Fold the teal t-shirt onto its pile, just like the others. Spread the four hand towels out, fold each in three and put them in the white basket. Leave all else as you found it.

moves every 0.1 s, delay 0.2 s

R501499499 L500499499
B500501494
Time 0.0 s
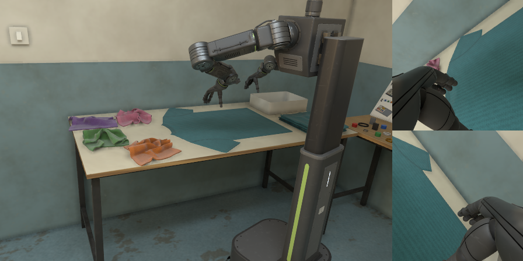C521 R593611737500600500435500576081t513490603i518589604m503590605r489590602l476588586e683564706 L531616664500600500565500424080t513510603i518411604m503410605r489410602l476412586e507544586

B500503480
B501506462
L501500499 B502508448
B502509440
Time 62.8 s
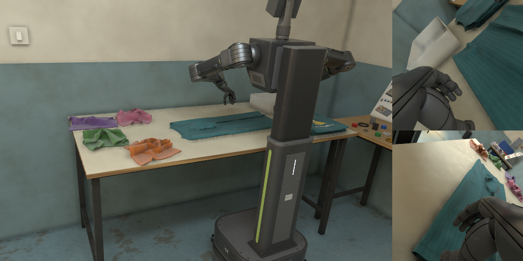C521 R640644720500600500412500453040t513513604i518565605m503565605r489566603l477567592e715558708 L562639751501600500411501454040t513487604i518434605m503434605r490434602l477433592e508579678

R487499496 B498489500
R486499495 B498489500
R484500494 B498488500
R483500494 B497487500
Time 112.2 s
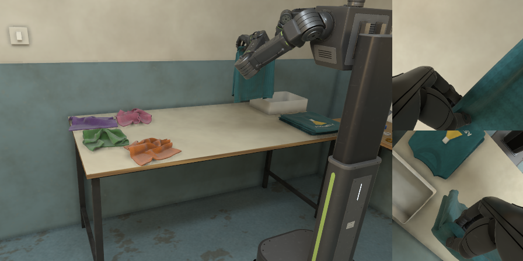C521 R618548747464553577525585453004t514532604i518548605m503548604r489545602l476545592e693497694 L568548721471574561534567434003t512477604i517461604m502461606r490461603l477461592e561555612

hold
hold
hold
hold
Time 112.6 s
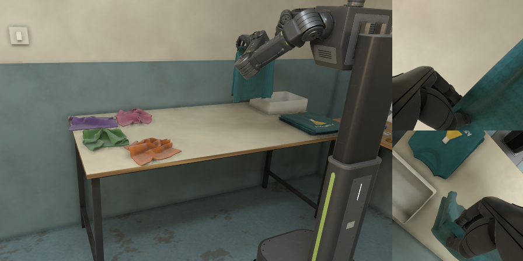C521 R618548747464553577525585453004t514532604i518548605m503548604r489545602l476545592e693497694 L568548721471574561534567434003t512477604i517461604m502461606r490461603l477461592e561555612

hold
hold
hold
hold
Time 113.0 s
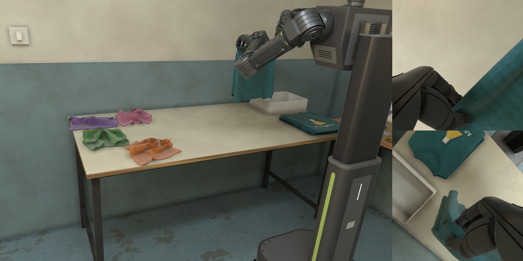C521 R618548747464553577525585453004t514532604i518548605m503548604r489545602l476545592e693497694 L568548721471574561534567434003t512477604i517461604m502461606r490461603l477461592e561555612

hold
hold
hold
hold
hold
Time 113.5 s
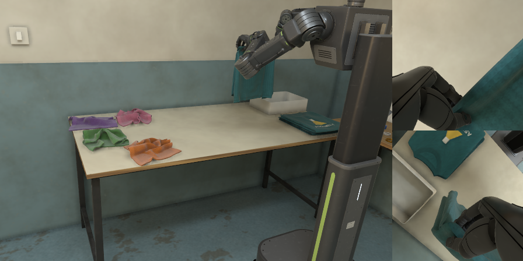C521 R618548747464553577525585453004t514532604i518548605m503548604r489545602l476545592e693497694 L568548721471574561534567434003t512477604i517461604m502461606r490461603l477461592e561555612

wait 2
B500499500
B500494500
B500484500
B500474501
B501465501
B501456501
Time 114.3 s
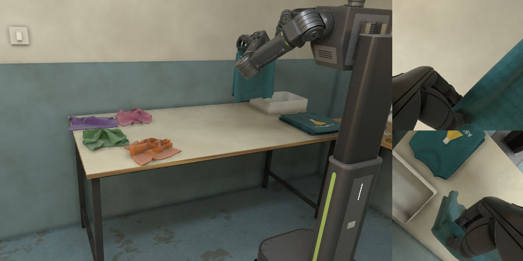C521 R620547748464553577525585453004t514532604i518548605m503548604r489545602l476545592e699497697 L570548722472574561534567434003t512477604i517461604m502461606r490461603l477461592e566555615

B501449501
B501443501
B501440501
B501437502
